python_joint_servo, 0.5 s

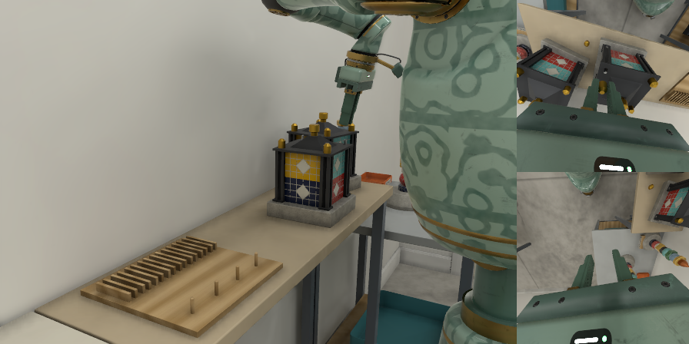R joints 106 74 -83 119 -126 131 -129, 361 -348 372, 1 0 -100, 78 62 1, 34. L joints 96 -3 -103 79 -126 99 -99, 456 -59 220, 18 10 -98, -48 88 0, 16. Torso joints 450. Base. Camera -383 701 379, 82 -51 -25, -53 -85 0
right.servo_j([1.848, 1.283, -1.454, 2.081, -2.192, 2.294, -2.253])
right.gripper.move(0.034)
left.servo_j([1.675, -0.056, -1.794, 1.381, -2.197, 1.725, -1.719])
left.gripper.move(0.016)
torso.move(0.450)
base.move(0.000, 0.000, 0.000)

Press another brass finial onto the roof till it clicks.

right.servo_j([1.847, 1.283, -1.454, 2.081, -2.191, 2.293, -2.253])
left.servo_j([1.651, -0.061, -1.805, 1.376, -2.208, 1.704, -1.703])
left.gripper.move(0.000)
